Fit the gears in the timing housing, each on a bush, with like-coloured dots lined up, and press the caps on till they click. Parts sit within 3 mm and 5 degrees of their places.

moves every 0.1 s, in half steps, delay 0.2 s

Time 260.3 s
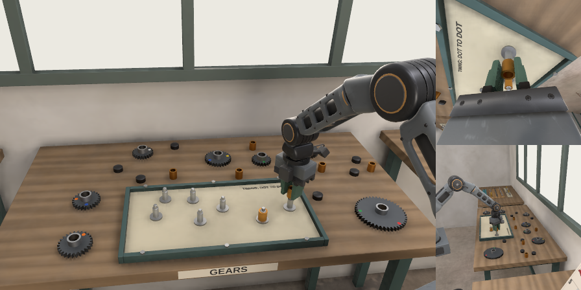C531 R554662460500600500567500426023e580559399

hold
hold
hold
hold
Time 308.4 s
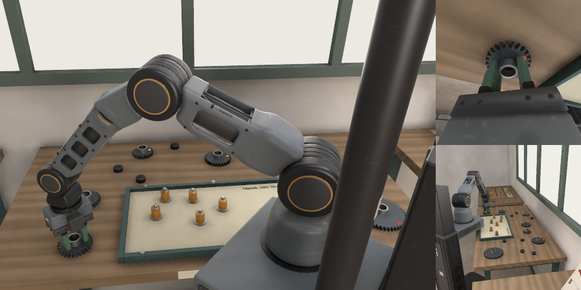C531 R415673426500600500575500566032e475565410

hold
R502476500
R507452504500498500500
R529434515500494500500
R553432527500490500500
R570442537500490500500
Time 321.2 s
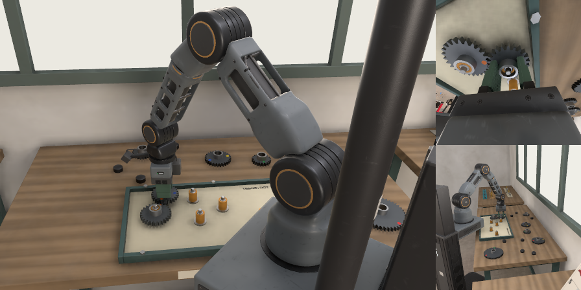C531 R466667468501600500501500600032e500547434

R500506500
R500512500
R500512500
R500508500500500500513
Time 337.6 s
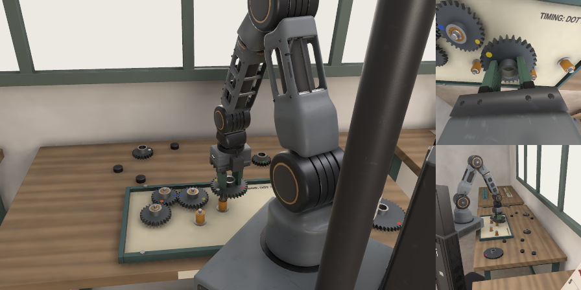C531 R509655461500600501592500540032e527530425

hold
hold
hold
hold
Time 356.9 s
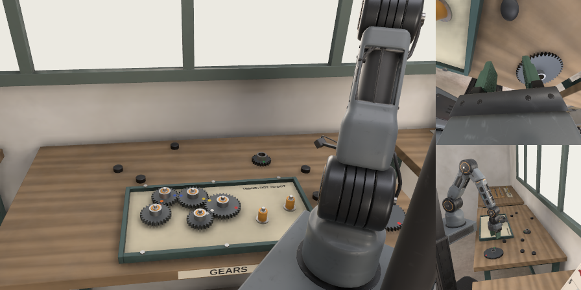C531 R590659459499600501572500570049e574534422

R606518487499498496500
R572512490
R538506496
hold
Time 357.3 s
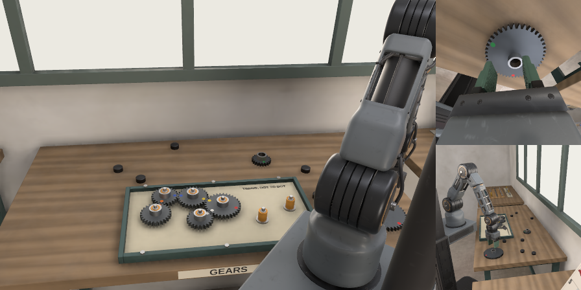C531 R614663456500600501571500571049e587539422

R502502500
hold
hold
hold
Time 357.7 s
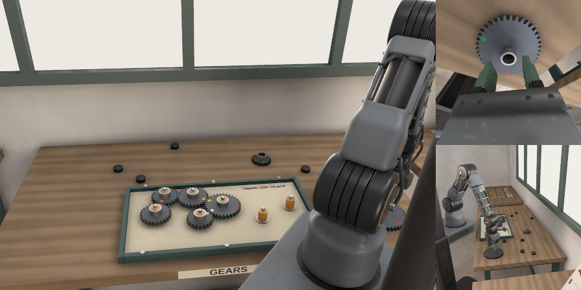C531 R617664456500600500571500571049e590540422

R500516500
R500532500500498500500
R500540500
R500536500500500500460
R500524500500500500460
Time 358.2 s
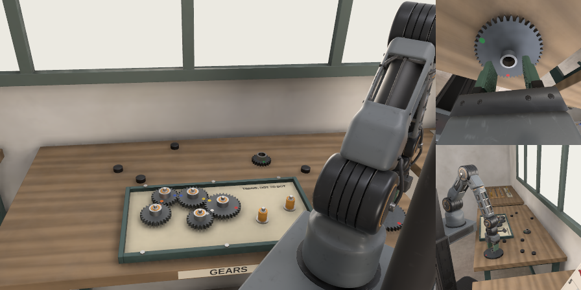C531 R617667456500600500570500571049e592542424

R500512500500500500460
hold
R500500500
hold
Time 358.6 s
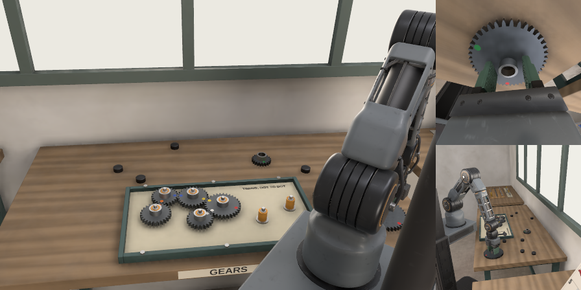C531 R617672456500600500570500571049e594546427

R500500500500500500460
R500500500500500500463
hold
hold
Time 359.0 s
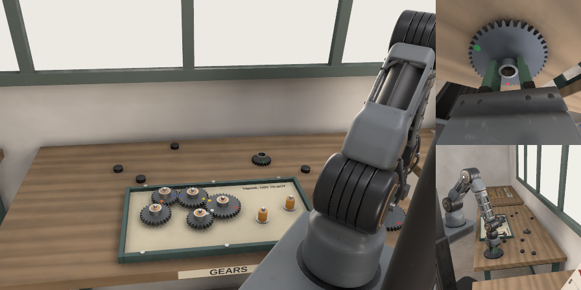C531 R617672456500600500570500571032e594546427

R498478501500506500500
R491456502500516500500
R470440507500540500500
R442434511500560500500
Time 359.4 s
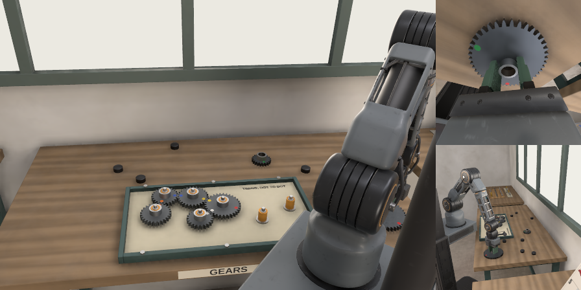C531 R616672456500600500571500570032e593545427

R425442513500570500500
R419454512500570500500
R416464509500572500500
R412468506500572500500
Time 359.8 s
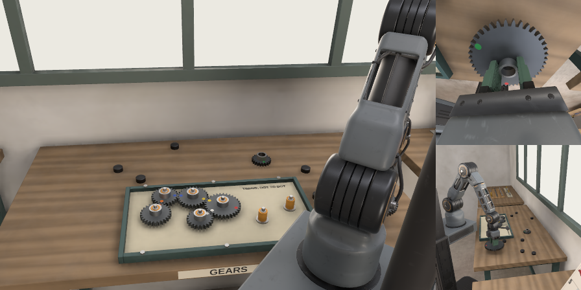C531 R606660458500600500592500539032e584537422

R411470502500572500500
R412472500500572500500
R412474498500572500500
R411476494500572500500
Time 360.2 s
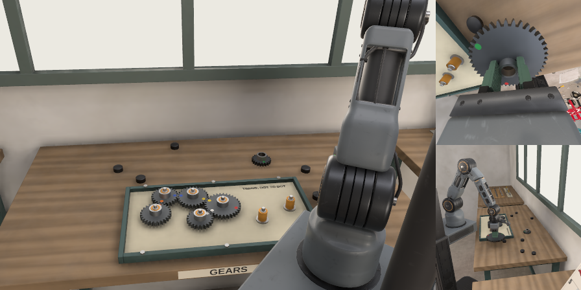C531 R588655459500600500599500487032e573532419

R410484490502572500500
R411494486502572500500
R411500484500572500500
R412500480500572500500
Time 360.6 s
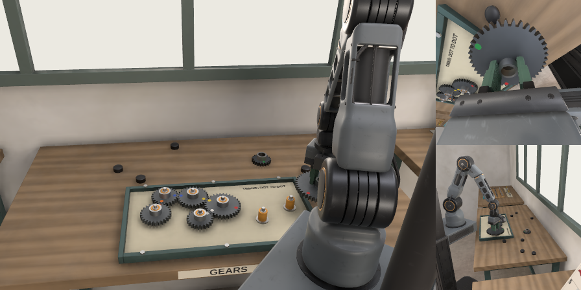C531 R570652458500600500579500439032e564529415

R415500476500572500500
R414502472500572500500
R415502470502572500500
R419502469502568500500
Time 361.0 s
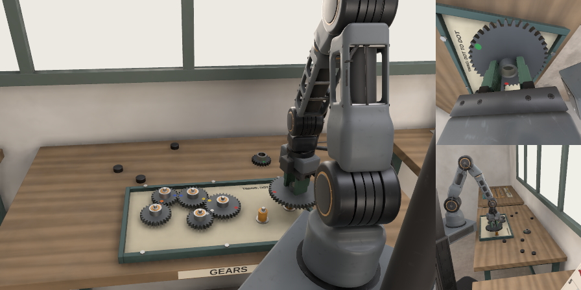C531 R552653454500600500538500407032e556528414

R436502473500556502500
R457504482500538502500
R479502491500520500500
hold
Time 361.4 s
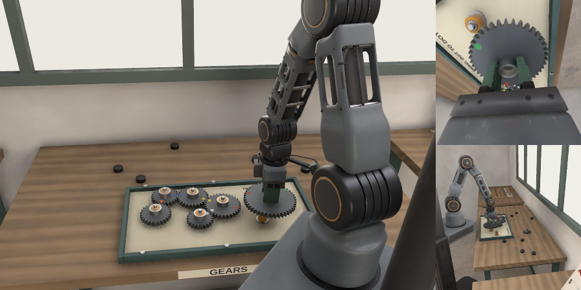C531 R535655448500600500490500400032e548529413

hold
hold
hold
R501506504491496502500
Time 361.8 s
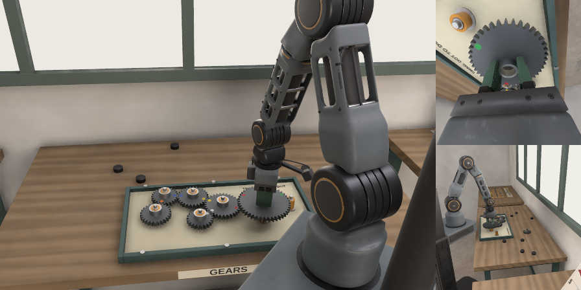C531 R533656447500600500481500402032e546529413

R500520508483494504500
R500520508485494503500
R501510504492498500500
R501500496
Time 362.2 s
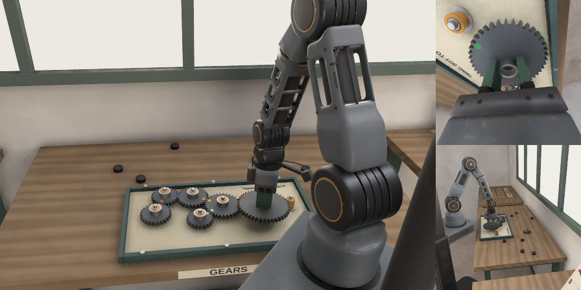C531 R533660448498600492484492402032e545532418

hold
R499494494
R500494492
R499494494506500499500
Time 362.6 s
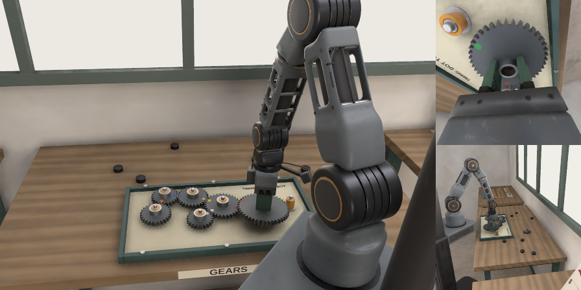C531 R533661448499600490484490402032e545534421

R499496496511500498500
R500498498513498497500
R500500500511500498500
R500498500506500499500
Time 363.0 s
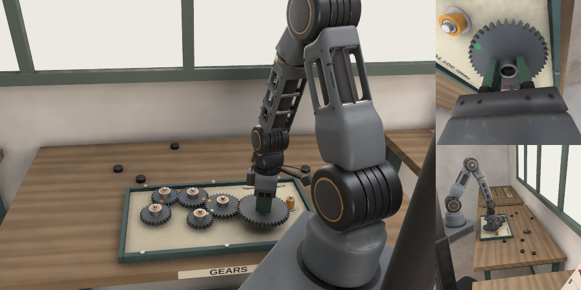C531 R533662447500600496484497401032e544533420

hold
hold
R500502500
R500508500
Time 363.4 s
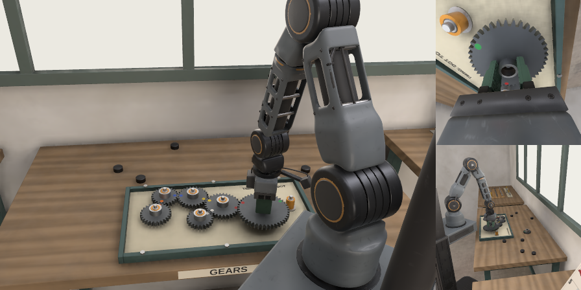C531 R533662447501600500485500401032e543533419

R500514500
R500516500
R500512500
R500510500
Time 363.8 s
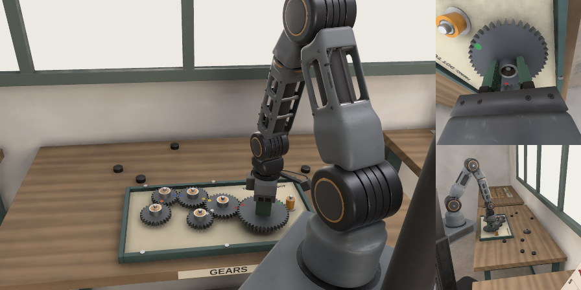C531 R533665447500600500485500401032e543534421

hold
hold
R500504500
R500508500
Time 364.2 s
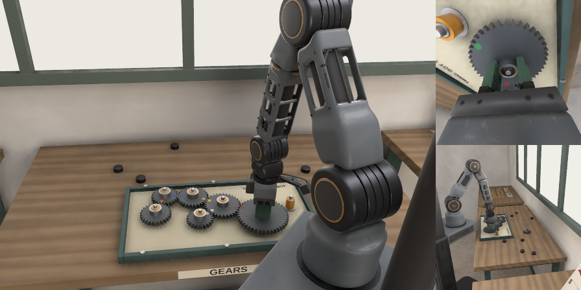C531 R533667447501600500485500401032e542536423

R500508500
R500506500500500500513
R500504500
hold
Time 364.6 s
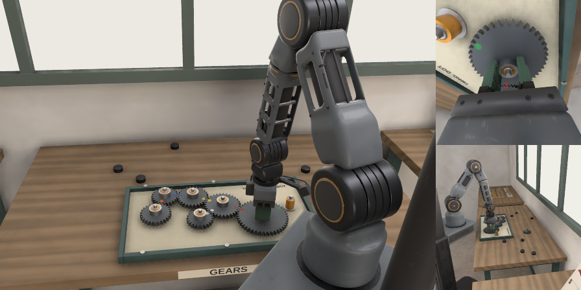C531 R533668447500600500485500401032e541537425

hold
hold
hold
hold
hold
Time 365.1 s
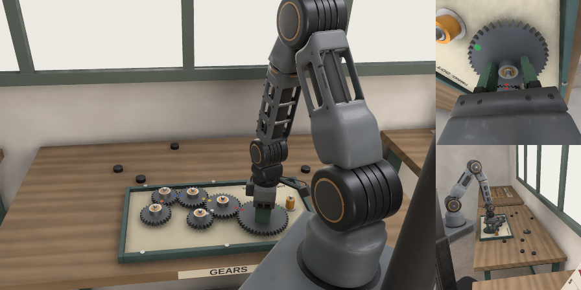C531 R533669447500600500485500401045e541537425

R500470500500498500500
R501442504500494500500
R504432534500476500500
R507442569500460500504
R510464601500450500500
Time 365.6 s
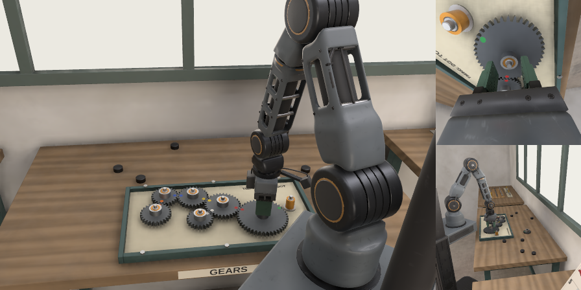C531 R533661448500600501488501401045e543533420

R511490611500450500500
R512506618500448500500
R513514620500448500500
R514516616500450500500
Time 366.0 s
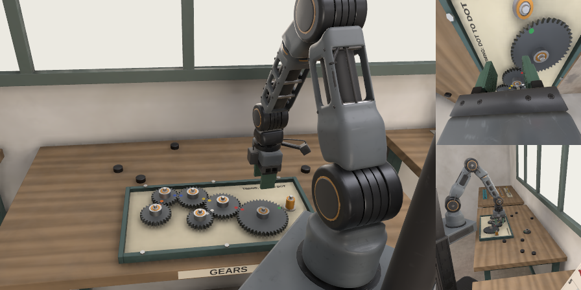C531 R535655469500600501524501403049e547533422

R512518618500450500500
R511520620500448500500
R512522618502448500500
R512522616502448500500
